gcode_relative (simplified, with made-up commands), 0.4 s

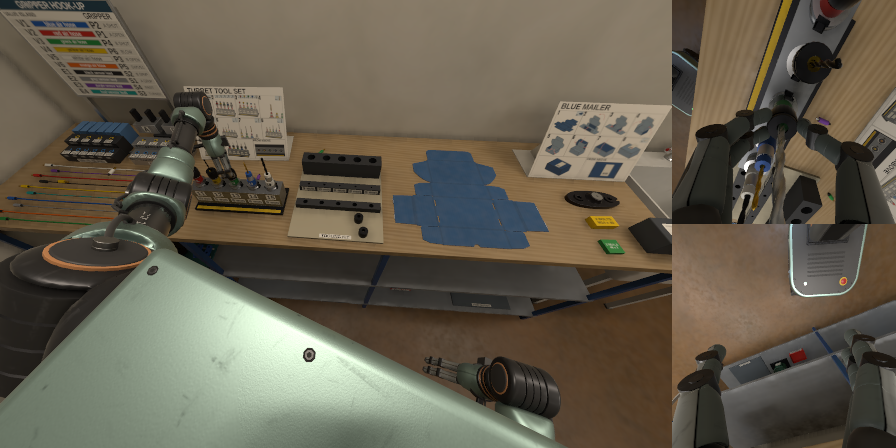R 226 -257 47, 1 0 -100, 1 100 0, 126, tips 0 -75 146, 12 74 147, -12 74 147. L 507 632 168, 0 0 -100, 76 65 0, 26, tips 0 22 145, 12 -21 146, -12 -22 146. Base. Head 24 57. Camera 116 31 737, 50 23 -84, 41 -91 0

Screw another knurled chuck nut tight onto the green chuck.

T2 G91 G1 X-0.4 Y0.8 Z1.1 A0.0 B0.0 C0.3 S29.4
T2 M100 (thumb) 0.0 26.8 11.0
T2 M100 (index) 0.0 -20.0 6.9
T2 M100 (middle) 0.0 -21.2 6.8
